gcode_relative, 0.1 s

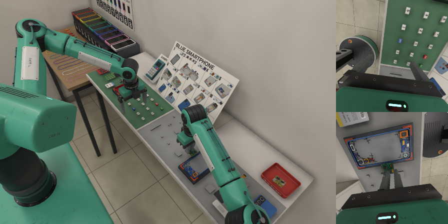R 549 52 53, 0 1 -100, -100 -1 0, 12. L 487 387 86, 0 0 -100, 100 2 0, 110. Base. Camera 138 -329 839, 43 55 -71, 80 -61 1

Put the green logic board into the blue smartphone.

T1 G91 G1 X10.3 Y-11.3 Z0.0 A0.0 B0.0 C0.0 S9.3
